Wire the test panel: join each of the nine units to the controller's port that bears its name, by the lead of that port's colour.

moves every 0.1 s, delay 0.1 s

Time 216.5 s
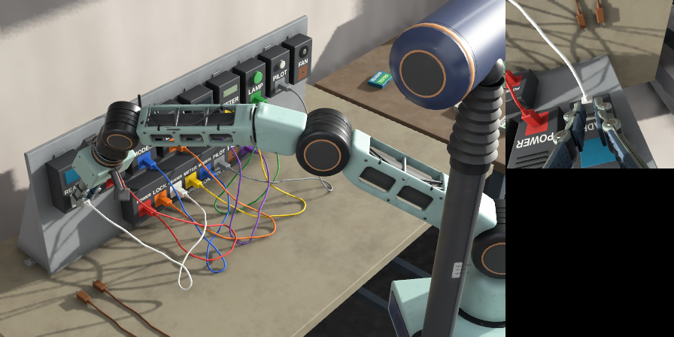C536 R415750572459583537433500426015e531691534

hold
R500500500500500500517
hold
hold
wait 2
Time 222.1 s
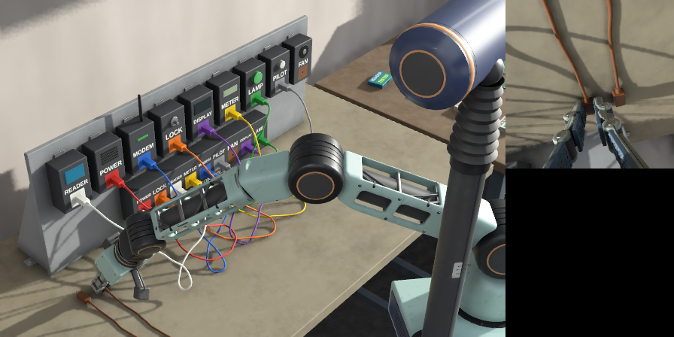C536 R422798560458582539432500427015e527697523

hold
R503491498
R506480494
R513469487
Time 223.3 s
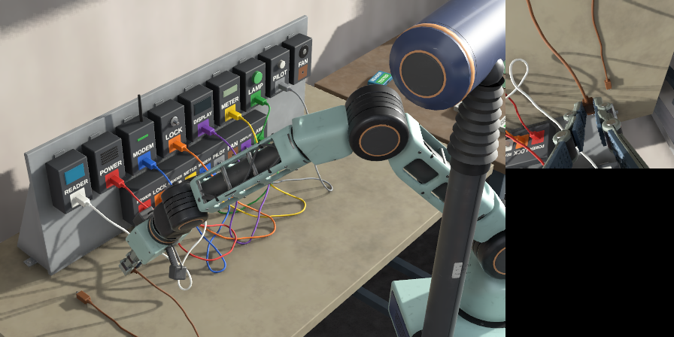C536 R448765543457582539433499426015e554663513

R536493534
R534498540500500499500
R534499543
R534499542
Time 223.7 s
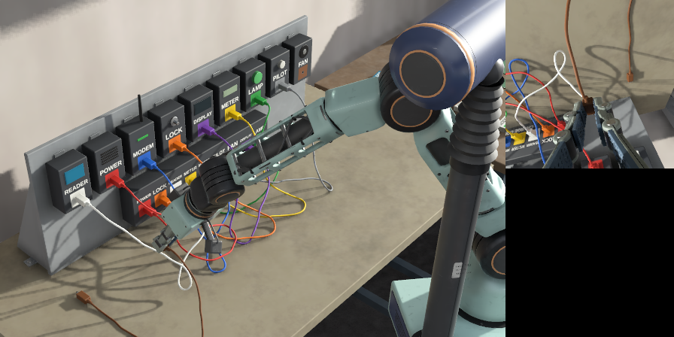C536 R463763560457582538433499426015e564655520

R534499542
R534499542
R534499542
R533499542
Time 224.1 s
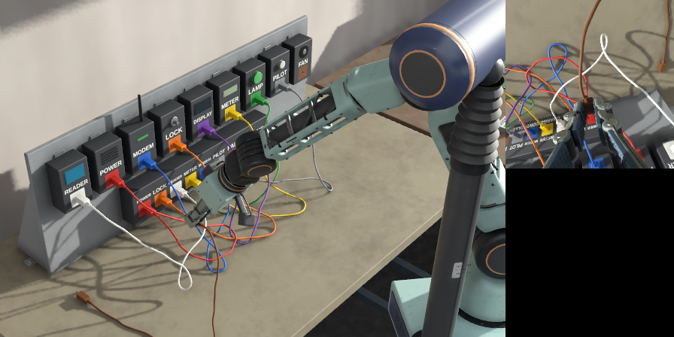C536 R476763576457582538433499426015e573651527

R533499542
R534499542501500499500
R534499541
R534499541
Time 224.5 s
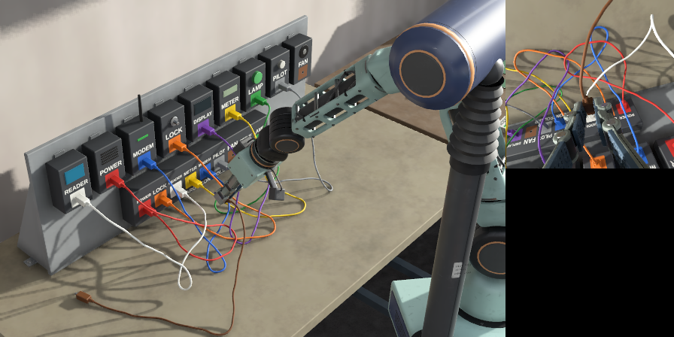C536 R491762595458582538433500426015e581649536

R533499542
R534499543
R534499542
R535499543
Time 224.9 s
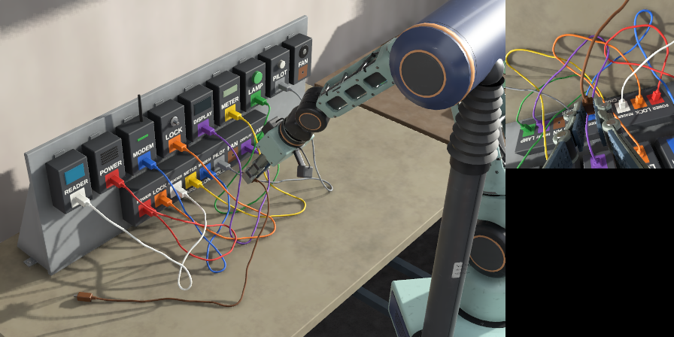C536 R505762613458582538433500426015e590648546

R535499543
R535500544
R531501544
R517507545
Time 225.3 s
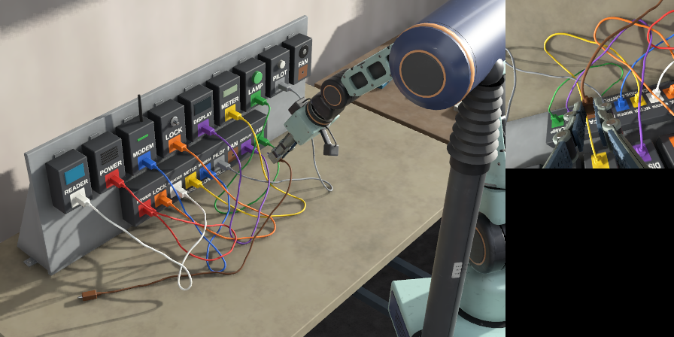C536 R520762634457582538433499426015e600651558

R502514544
R485520540
R473522534
R469522528
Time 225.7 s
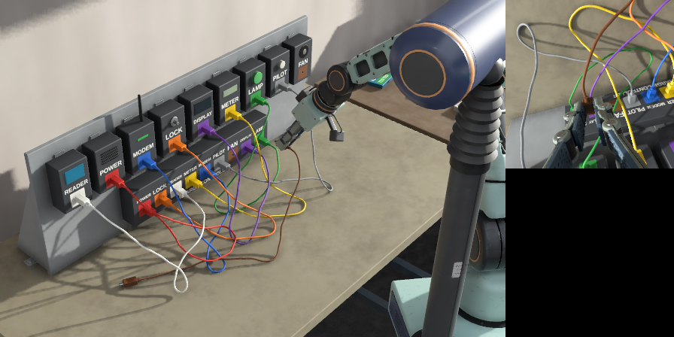C536 R517768650457582537433499426015e595661574

R470519521
R474513506
R476508493
R479506487
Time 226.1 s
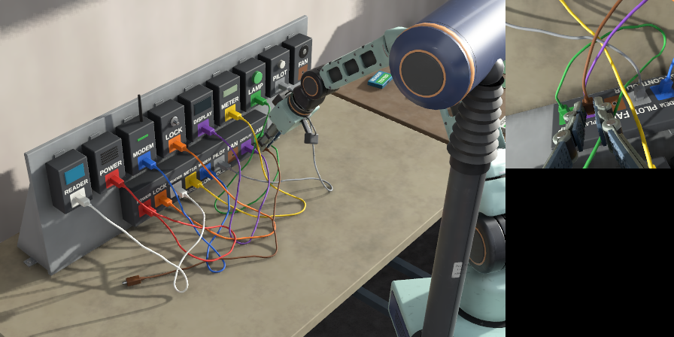C536 R505776656458582538433500426015e585668578

R480509488
R485513494
R491514501
R496509502
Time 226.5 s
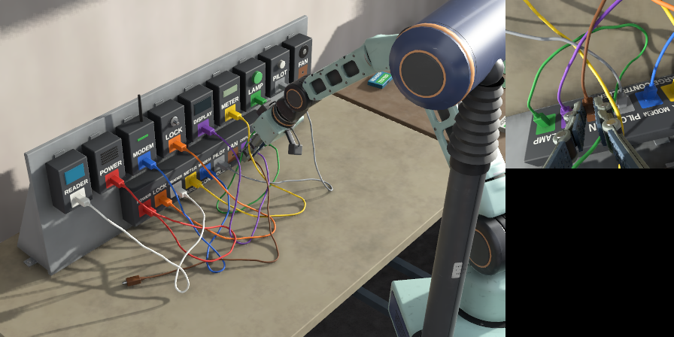C536 R497781653458582538433500426015e578670578

hold
hold
hold
hold
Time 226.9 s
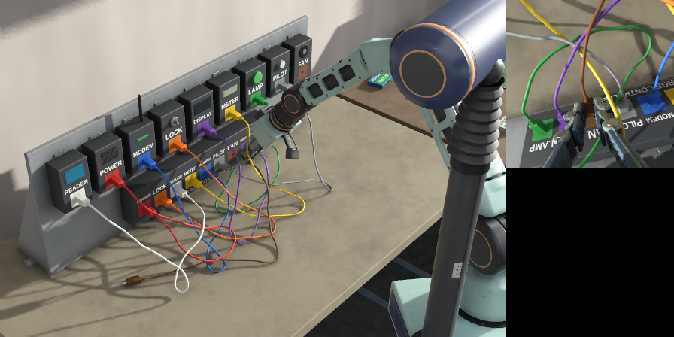C536 R497782653458582538433500426015e578671578

R498500500500499500500
R497499500
R496500501
R496500502
R496500504
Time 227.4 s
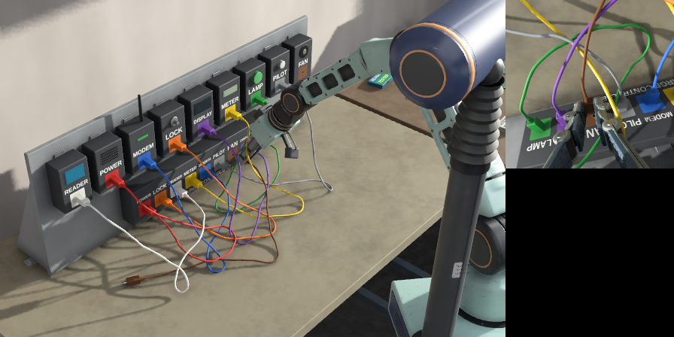C536 R495781653457582538434500425015e577672579

R495500504
R495500504
R495500504
R495500505
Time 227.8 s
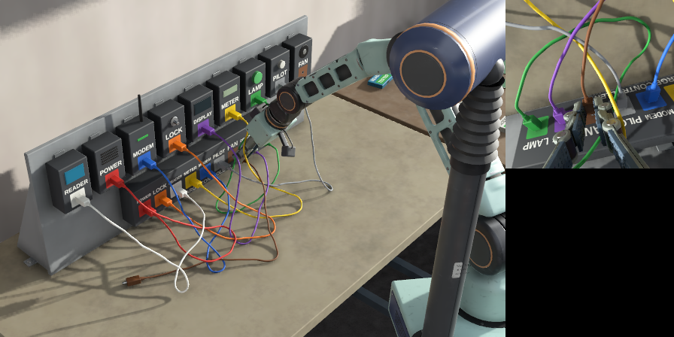C536 R494781655457582538434500425015e576673580

R494500505
R492500506
R491500508
R490500509
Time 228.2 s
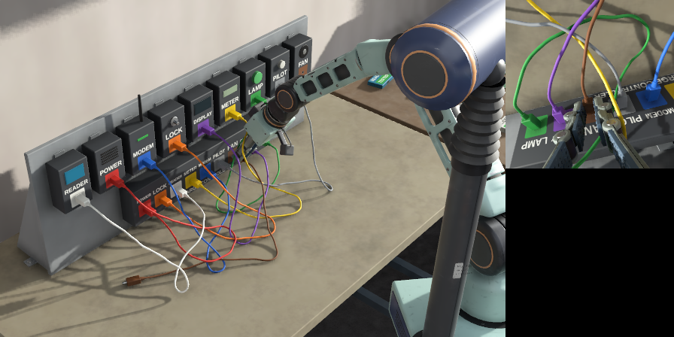C536 R493781655458583537434500425015e575674580

R491500508
R489500510
R488500511
R486500513
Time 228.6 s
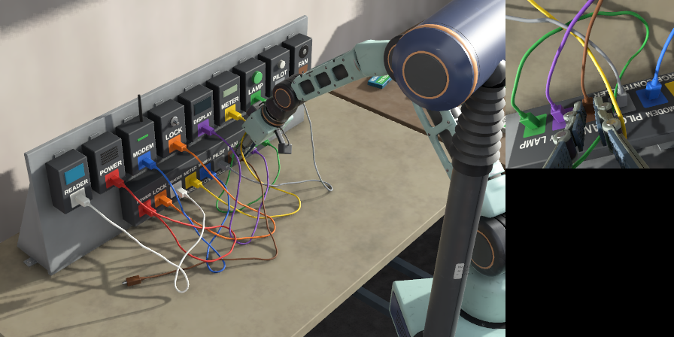C536 R492781656459584536433500426015e575675581

R484500515
R482500516
R498504502500500500500
hold
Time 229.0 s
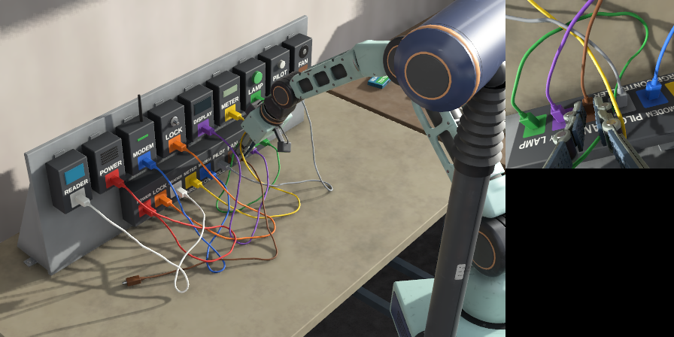C536 R492781656460585535433500425015e575675581

hold
hold
hold
hold
